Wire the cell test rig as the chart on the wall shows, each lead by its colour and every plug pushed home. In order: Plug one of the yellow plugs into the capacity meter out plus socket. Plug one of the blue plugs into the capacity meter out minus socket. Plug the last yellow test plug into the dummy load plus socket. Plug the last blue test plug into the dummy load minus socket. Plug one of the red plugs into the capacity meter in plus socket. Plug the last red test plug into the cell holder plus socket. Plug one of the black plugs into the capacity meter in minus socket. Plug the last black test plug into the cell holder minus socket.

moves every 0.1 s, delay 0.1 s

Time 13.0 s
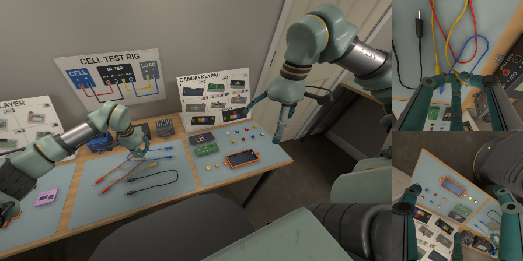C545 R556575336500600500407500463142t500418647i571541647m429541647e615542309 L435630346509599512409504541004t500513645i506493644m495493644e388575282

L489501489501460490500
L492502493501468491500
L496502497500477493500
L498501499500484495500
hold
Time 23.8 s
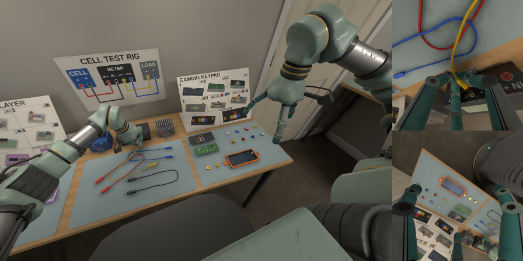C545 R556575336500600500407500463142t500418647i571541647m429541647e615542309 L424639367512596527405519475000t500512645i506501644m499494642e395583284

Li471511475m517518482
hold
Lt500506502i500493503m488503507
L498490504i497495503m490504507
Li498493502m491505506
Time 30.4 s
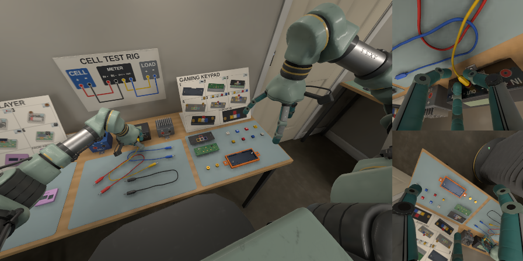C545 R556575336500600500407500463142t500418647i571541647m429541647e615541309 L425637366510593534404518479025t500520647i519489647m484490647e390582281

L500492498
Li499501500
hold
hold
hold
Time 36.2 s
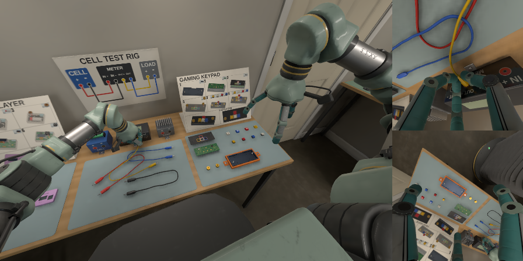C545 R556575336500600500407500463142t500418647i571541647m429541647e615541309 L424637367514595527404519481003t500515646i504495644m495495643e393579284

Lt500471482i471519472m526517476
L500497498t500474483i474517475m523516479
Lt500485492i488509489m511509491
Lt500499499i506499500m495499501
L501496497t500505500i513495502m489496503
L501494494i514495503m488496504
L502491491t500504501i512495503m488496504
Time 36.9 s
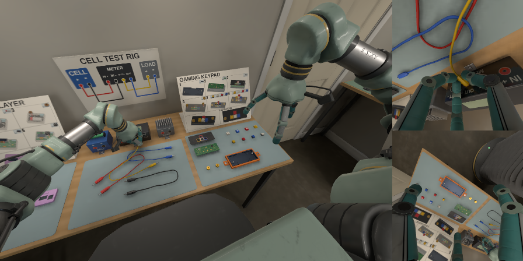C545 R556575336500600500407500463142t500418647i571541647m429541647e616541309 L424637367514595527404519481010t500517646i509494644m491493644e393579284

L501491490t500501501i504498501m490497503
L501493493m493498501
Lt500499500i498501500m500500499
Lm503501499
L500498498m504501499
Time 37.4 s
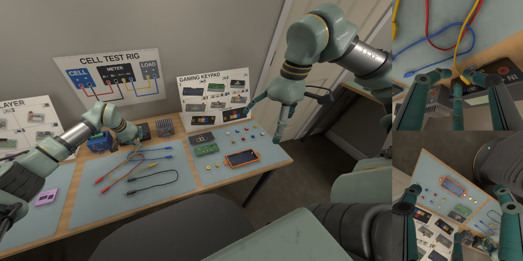C545 R556575336500600500407500463142t500418647i571541647m429541647e615541309 L425634365514595527404519481027t500520647i518490647m478489647e391578283

hold
hold
L504492496500503501500t500501500i501499500
L510485493500508503500
L520480492500521506500
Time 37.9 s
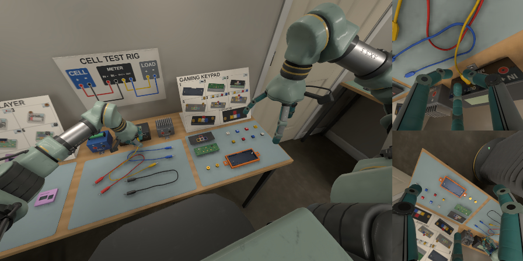C545 R556575336500600500407500463142t500418647i571541647m429541647e615541309 L425633364514595527403519482024t500520647i517490647m482490647e391578283

L529480492499535510500
L538483494499545512500
L545486495499550512500
L550490497499552511500
L552494498499552511500
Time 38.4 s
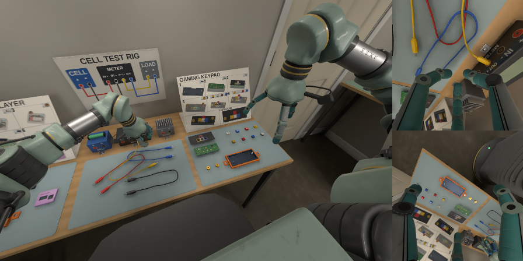C545 R556575336500600500407500463142t500418647i571541647m429541647e615541309 L438627362512597520405506531025t500521647i518489647m482490647e394570288

L552498499498552510500
L550502500498552509500
L545506500498553507500
L538509501498552506500
L528510500498547504500
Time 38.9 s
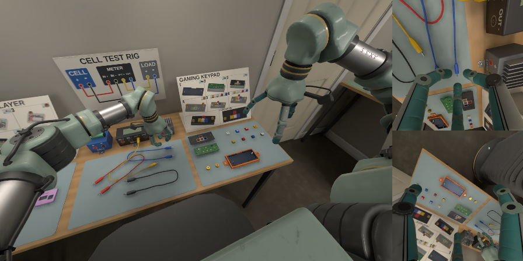C545 R555575336500600500407500463142t500418647i571541647m429541647e615541309 L457628362510599509448497585025t500521647i518489647m482490647e410563297

L519510500498540503500
L510509499499530502500
L504507499499521501500
L501504498500512500500
hold
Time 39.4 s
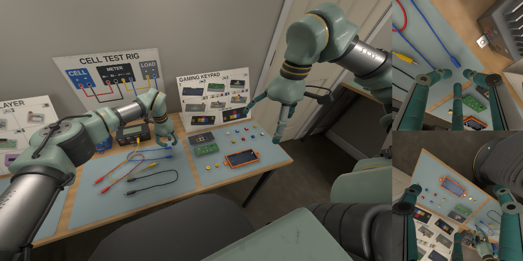C545 R555575336500600500407500463142t500418647i571541647m429541647e615541309 L464632362509600502492499600025t500521647i518489647m482490647e421563301

L500499498500502500500
hold
hold
hold
hold
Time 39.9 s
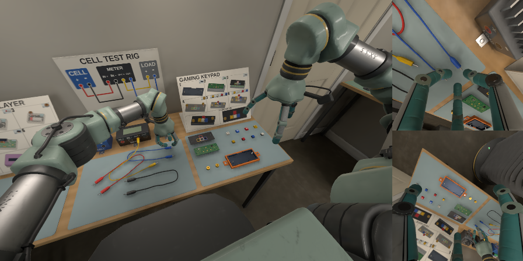C545 R555575336500600500407500463142t500418647i571541647m429541647e615541309 L464632362509600502496499600025t500521647i518489647m482490647e422563301

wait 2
L495503498
L492508498500501500500
L488515498
L487518498
L489520498
L492518498
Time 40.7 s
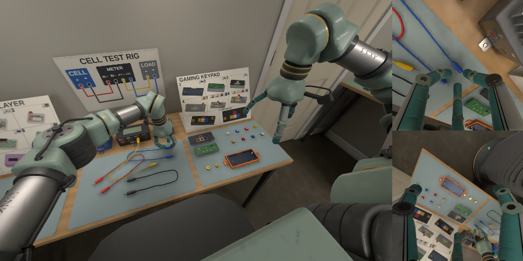C545 R555575336500600500407500463142t500418647i571541647m429541647e615541309 L461636362509600501496499600025t500521647i518489647m482490647e421565301

L496516497
L498512498
L499507498
hold
hold
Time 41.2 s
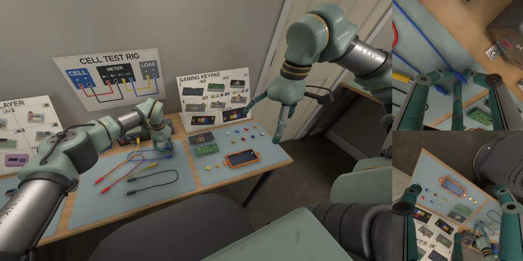C545 R555575336500600500407500463142t500418647i571541647m429541647e615541309 L459642362509600501496499600025t500521647i517489646m482490647e421569300

hold
Lt500495500i498502501m504502500
Lt500494500i497502501
Lt500494500m504502500
Lt500494500i497502501m504503500
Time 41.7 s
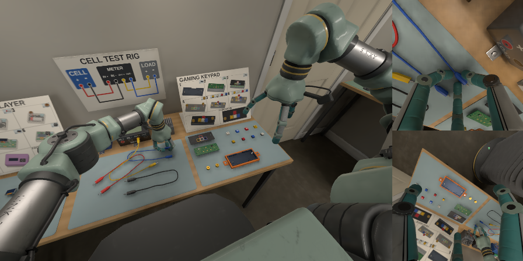C545 R555575336500600500407500463142t500418647i571541647m429541647e615541309 L459642362508600501496499600018t500516647i515491646m485491647e421569300

Li497503500m504503500
Lt500495498i496503499m505503498
Lt500486493i485509492m516509491
Lt500478488i476514484m524515483
Lt500477486i475516481m524516481
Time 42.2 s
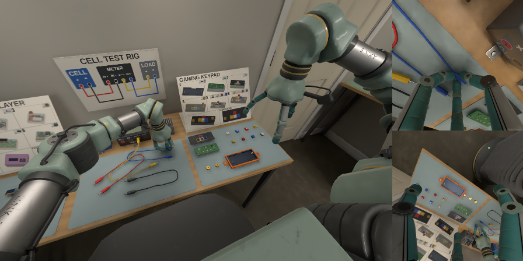C545 R555575336500600500407500463142t500418647i571541647m429541647e615541309 L459642362508600502496499600008t500513647i509492645m492493645e421569300

Li480515484m520516483
Lt500478487m519516484
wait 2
L500495498
L500490497
L499483496500495500500
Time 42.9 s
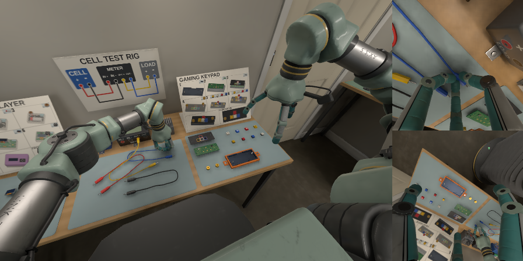C545 R555575336500600500407500463142t500418647i571541647m429541647e615541309 L459642362509600502496499600005t500511646i506492644m495492644e421569300

L496477495501488499500
L493475493501477498500
L490476490501467497500
L487480486500461497500
L484483484500457496500e468505486
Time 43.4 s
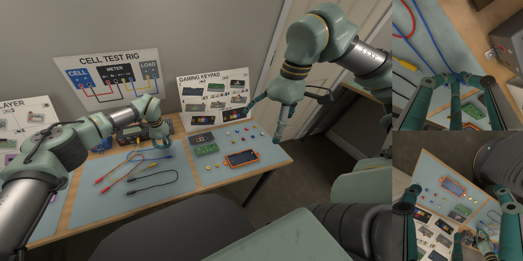C545 R555575336500600500407500463142t500418647i571541647m429541647e615541309 L458635360509599504478498597005t500511646i507492644m495492644e415565299

L482486481500457495500e466508484
L480490479500456494500
L478493478500456494500
L477496477500456493500
L477498478499457493500
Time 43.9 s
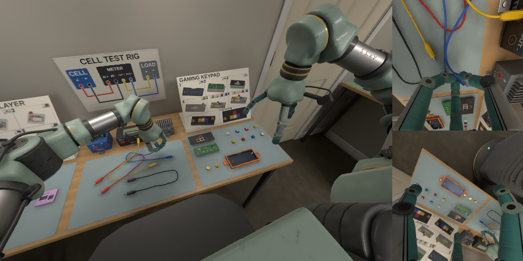C545 R555575336500600500407500463142t500418647i571541647m429541647e615542309 L451630354512599510428501569005t500511646i507492644m495492644e401568292

L478500478499457492500
L479501481499457492500
L481503484499458491500
L485503489499462492500
L490503494499468493500
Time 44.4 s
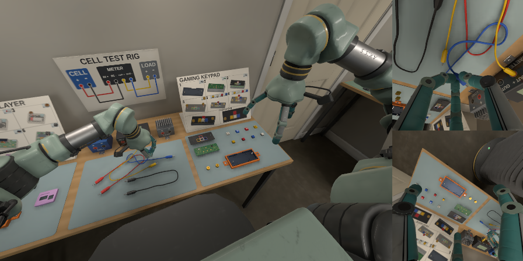C545 R556575336500600500407500463142t500418647i571541647m429541647e615542309 L443631347514598517402511518005t500511646i507492644m495492644e389574283

L494502497499476494500
L497502499499483496500
hold
L499500499500495499500
hold
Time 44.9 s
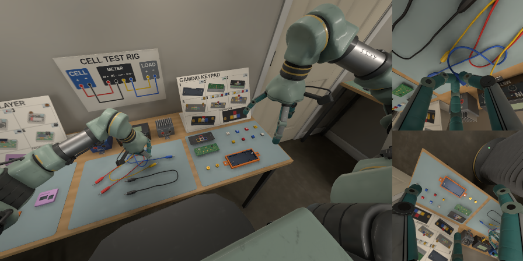C545 R556575336500600500407500463142t500418647i571541647m429541647e615542309 L440632346515597521403518485005t500511646i507492644m495492644e387579279

hold
hold
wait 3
L496500508
L493501517
L489503530
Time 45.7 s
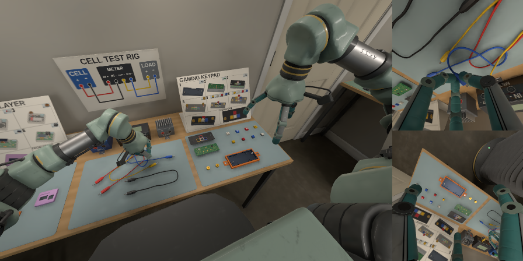C545 R556575336500600500407500463142t500418647i571541647m429541647e615542309 L440632346515597521403519483005t500511646i507492644m495492644e387580279

L486504537500501500500i481516484m517517485
L485507540
L486509537
L488509531
L491506524
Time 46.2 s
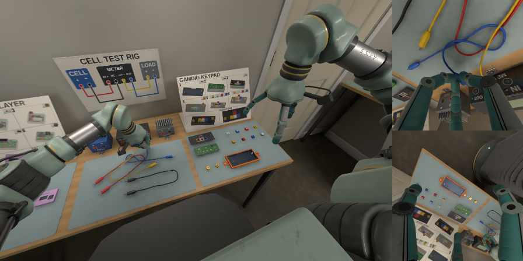C545 R556575336500600500407500463142t500418647i571541647m429541647e615542309 L435635360515597520403519484005t500511646i507492644m495492644e394578285

L494503517
L495500511
L497499508
L497499506
hold
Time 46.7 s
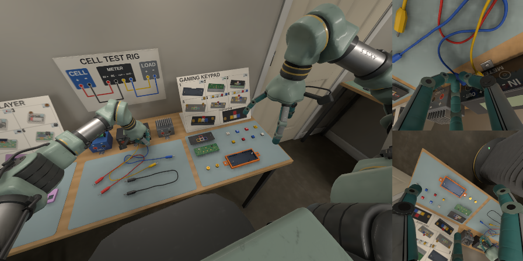C545 R555575336500600500407500463142t500418647i571541647m429541647e615542309 L433637367515597520403519484005t500511646i507492644m495492644e399578289

hold
L499498499
hold
hold
hold
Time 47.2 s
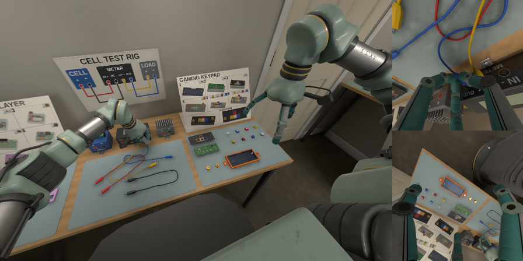C545 R555575336500600500407500463142t500418647i571541647m429541647e615542309 L433637369515597521403519484005t500511646i507492644m495492644e400577289

Lt500476486i478518481m520519482
L499498500502499501500t500473482i474520476m523521477
L498497501503499501500i474520475m524521476
L498497503505498501500
L497496504505498501500
L497497505506497502500
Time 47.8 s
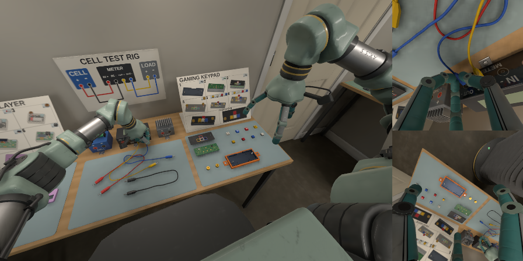C545 R555575336500600500407500463142t500418647i571541647m429541647e615542309 L432637369514596523403518483004t500511646i507492644m496492644e400578289

L498497505505498502500
L497497505506498502500
L497497506506498502500
L496497507506499502500
L496497507506499502500t501473482i473520475m522522477
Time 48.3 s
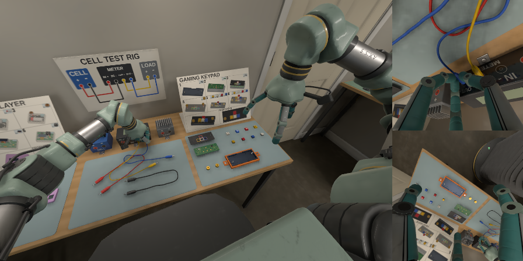C545 R555575336500600500407500463142t500418647i571541647m429541647e615542310 L432636371512595529403517482004t500511646i507492644m497491644e399579288

hold
hold
hold
hold
L498497501
L499497497
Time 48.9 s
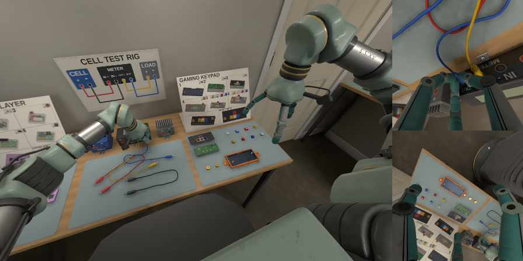C545 R555575337500600500407500463142t500418647i571541647m429541647e615542310 L431637372510594533403517481004t500511646i507492644m497492644e398580288

L499497496
hold
hold
hold
Lt501473482i474519476m522523476
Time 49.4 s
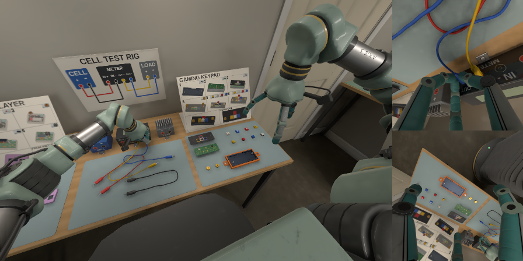C545 R555575336500600500407500463142t500418647i571541647m429541647e615541309 L432636371510594534403517482004t500511646i507492644m497492644e397580286

hold
Lt501481490i482514486m517514486
L499497499t500495498i495503497m504504497
Lt500501500i501500500m499500500
L500496498t500502500i502499500m498499500
L501496495t500503500i503499500m497499500
